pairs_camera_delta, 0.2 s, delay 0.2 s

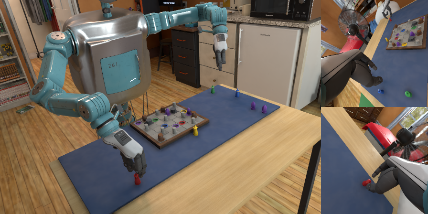R -74 187 730, 11 87 48, 77 23 -59, 14, tips 15 26 124, 15 68 126, 6 44 74. L 261 -182 1103, 11 88 47, 1 -48 88, 14, tips 15 -26 124, 16 -68 126, 6 -43 74. Base. Camera 1341, -11 -87 -48

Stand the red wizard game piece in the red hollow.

R: position x=+2 y=+21 z=+12 rotation rx=+0.0 ry=+0.0 rz=+0.0 grip=+1 thumb thumb_x=+0 thumb_y=+0 thumb_z=+0 index index_x=+0 index_y=+0 index_z=+0 middle middle_x=+0 middle_y=+0 middle_z=+0 | L: grip=+1 thumb thumb_x=+0 thumb_y=+0 thumb_z=+0 index index_x=+0 index_y=+0 index_z=+0 middle middle_x=+0 middle_y=+0 middle_z=-1
